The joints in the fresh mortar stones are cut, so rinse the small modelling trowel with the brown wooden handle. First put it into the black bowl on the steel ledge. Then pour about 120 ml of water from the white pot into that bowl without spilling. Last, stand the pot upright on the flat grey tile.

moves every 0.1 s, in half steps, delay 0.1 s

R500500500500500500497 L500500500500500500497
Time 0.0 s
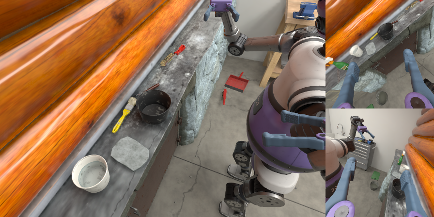C549 R552580434485507401401501515100e600645495 L558588312431550553569522569100e617626242

R492508499502502500500 L488502502498498498500
R478520499508506497490 L470508504498496496491
R460540499513512494500 L444514505495494495500
R441556499517516492493 L418516508491492493493
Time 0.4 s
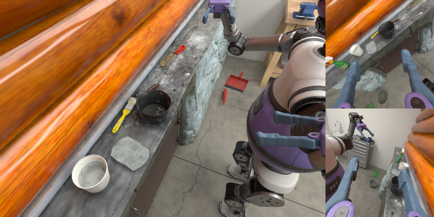C549 R548583434482511402402502518090e600645495 L553589312431552551568522570091e616624241

R429566499521520489500 L403520510491490493500
R425572499525520489493 L397524511491490491493
R423574500525522491500 L396524509489488491500e417444495
R423574498525522491492 L394522509489488491493
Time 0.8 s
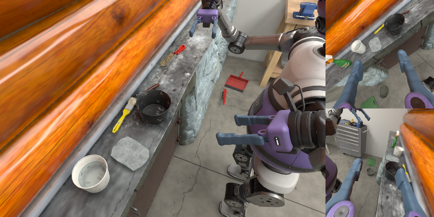C549 R533598433470529409406505532076e600643496 L532594315432560542565523572077e607611239

R423574498525522489500 L394522509489488493500
R423572500525522489493 L394524509489488493493
R425572499525522491500 L396526509489488491500
R423572500525522491492 L396530509489488491494
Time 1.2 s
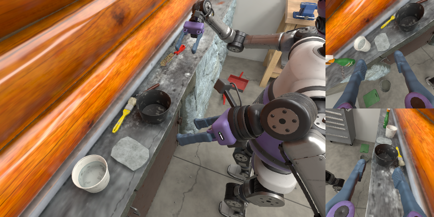C549 R516614433460547422412505548061e597640495 L509599317434568531561525576064e584604240

R423574500525524489500 L399536511491488493500
R425572499525524489493e468488470 L401542511491488493494
R425572499525522491500 L404546508489488493500
R423572500525522491493 L404552508489488493494e425528548
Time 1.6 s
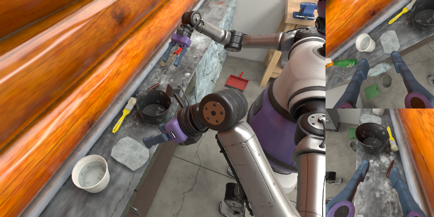C549 R499631433453564440422501562047e591637490 L487608319436574520556526578052e560609249

R427570499525522491500 L408556510491490493500e437524546
R433564498523520491500 L412560509491490493495e445524545
R445552499519518493500 L414562507491490493500
R460536501514512496500 L412564507491490493495
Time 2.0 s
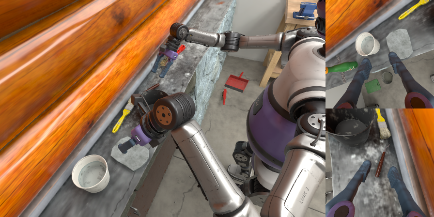C549 R484646433450577460432494573040e583633481 L467620321440580510552529581041e545615259

R478520501508508497500 L416562509491490493500
R492506499502504500497 L420560508491492495500
L434548506494494497500
L454534504494494497500
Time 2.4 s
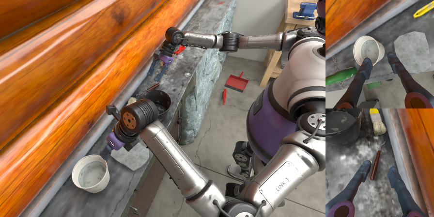C549 R480649433450580466436492576038e580631476 L449634323445583501548531582036e535620271

L474518501
L490506501498498500497
L498500500500500502500
hold
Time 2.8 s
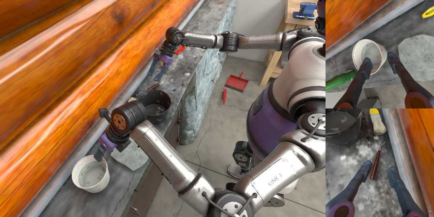C549 R480649433450579466436491576037e580631476 L444638323446584498547532582036e531621276

hold
hold
R493518493500502500500
R488536485500504500500
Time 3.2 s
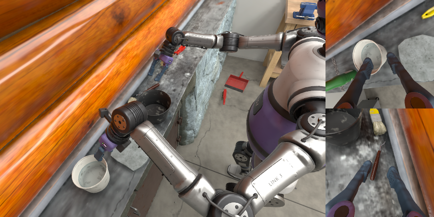C549 R479650433449579466436491576037e580631476 L444638323445584499547532582033e531622276

R488550483500504498500
R488552487500504500500
R491546491
R495534495500502500500
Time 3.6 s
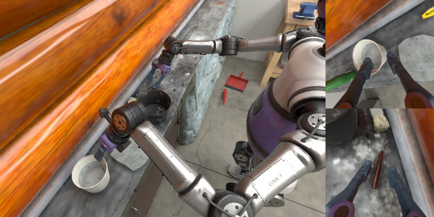C549 R477661430449580468438492578037e579634473 L444638323445584499547532582033e531622276

R498518498
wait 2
R500500500500500500463
R500500500
hold
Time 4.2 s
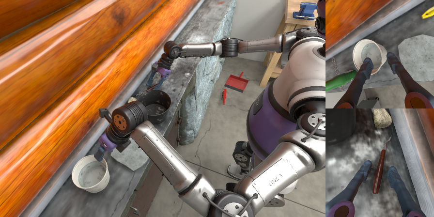C549 R476664430449580468438492578037e579636472 L444638323445584499547532582033e531622276

hold
hold
hold
hold
hold
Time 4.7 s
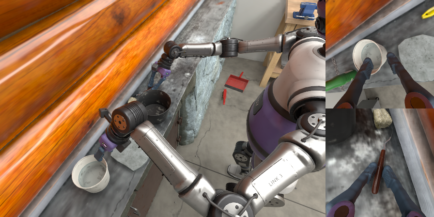C549 R476664430449580468438492578013e579636472 L444638323445584499547532582033e531622276

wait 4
R504486498
R509468495502498500500
R515446490506496499500
R520430485508494499500
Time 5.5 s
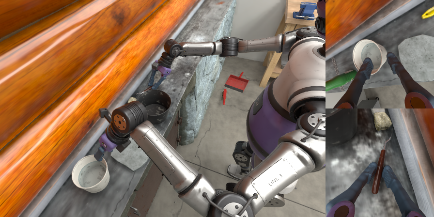C549 R477661429449580468438491578013e579635472 L444638323445584499547532582033e531622276

R524420481510492501500
R527418474514490500500
R529426462518488500500
R532436448522486499500e480456472
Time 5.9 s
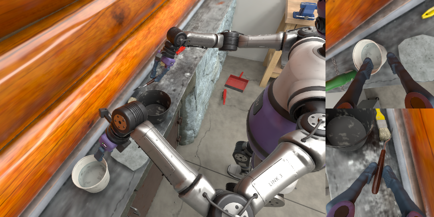C549 R482644425450582472434485573013e577626474 L444638323445584499547532582033e531622276

R531452442526484499500
R528466438526482499500
R526480438526482499500
R525488440524484499500
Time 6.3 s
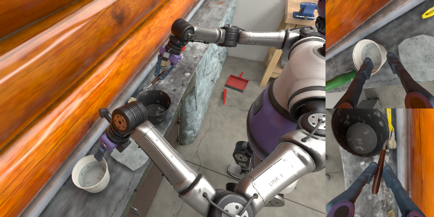C549 R489633413454587482425473561013e573617467 L444638323445584499547532582033e531621276

R520492453520488499500
R512494468514492498500
R506498483506496499500
R501498494500498500500
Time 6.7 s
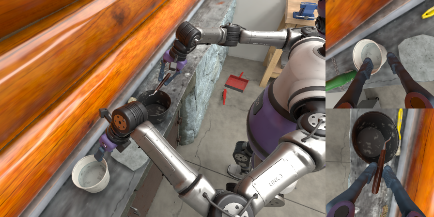C549 R493631402456589491420465549013e571611459 L444638323445584499547532582033e531621276

R500500500
hold
R500502500502500500500
R498514496509500495500
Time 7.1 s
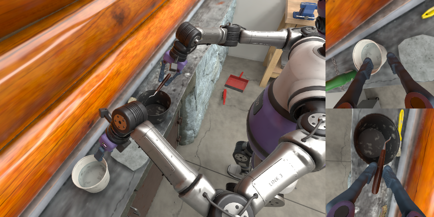C549 R494631401456589491420465548013e571611459 L444638323445584499547532582033e531621276

R495530493517500488500
R493544489524500481500
R491550489527500478500
R493546489522500485500
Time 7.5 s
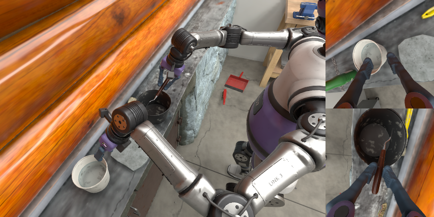C549 R493637400464593502416467544013e569609450 L444638323445584498547532582033e531621276

R493540489513500492500
R493532491505500495500
R493522493502500498500
R497512494
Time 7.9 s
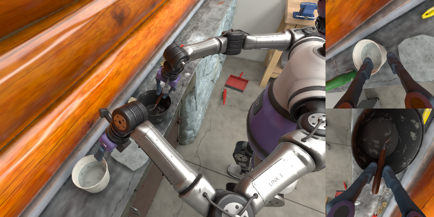C549 R491646398472595513414470540013e569609438 L444638323445583499547532582033e531621276

R500504498
hold
hold
R500500500500500500514 L494512499
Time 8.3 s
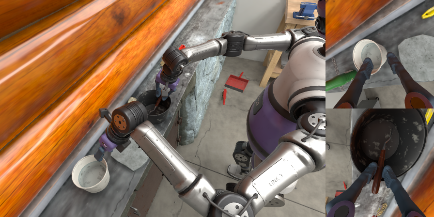C549 R490647397472595513414470540013e569609437 L444638323445584499547532582033e531621276

L486526498
L484536500
R500496500 L484538500
R504480499 L486536500
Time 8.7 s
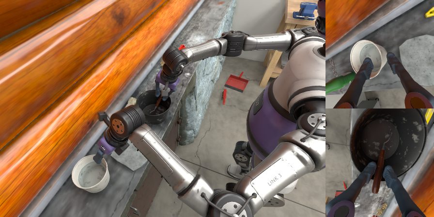C549 R490647397472595513414469540026e569609437 L442643323445584498547532582033e531623277

R508462501498502500500 L490532499
R514440502494504501500 L494526499
R523424505492506501506 L496520501500500500467
R542426513488510502500e505462558 L498512500
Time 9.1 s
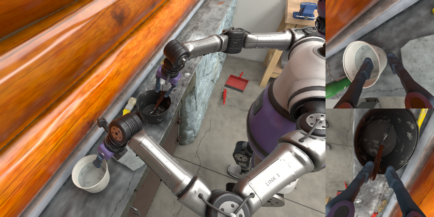C549 R492639397472595511414470542027e569605439 L440650323445584499547532582033e531625277

R561440522482514502509e510468592
R579460534476518501500
R590476541472520502508 L500498502
R594482542472520502500e536518620
